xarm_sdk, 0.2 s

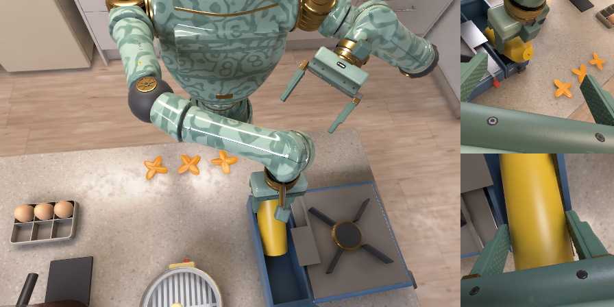R 592 60 112, 17 -1 -99, 3 -100 1, 65. L 443 141 271, 57 -61 -55, -72 -69 2, 110. Camera 772 -88 772, -44 9 -89, 12 99 4
right.set_servo_cartesian([592.1, 60.4, 112.3, 179.3, -9.7, 1.8])
right.set_gripper_position(499)
left.set_servo_cartesian([443.1, 140.7, 270.6, 177.5, -56.7, -44.2])
left.set_gripper_position(850)

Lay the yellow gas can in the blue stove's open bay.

right.set_servo_cartesian([591.4, 60.1, 111.7, 179.3, -9.7, 1.9])
right.set_gripper_position(576)
left.set_servo_cartesian([442.7, 140.8, 270.7, 177.5, -56.7, -44.3])
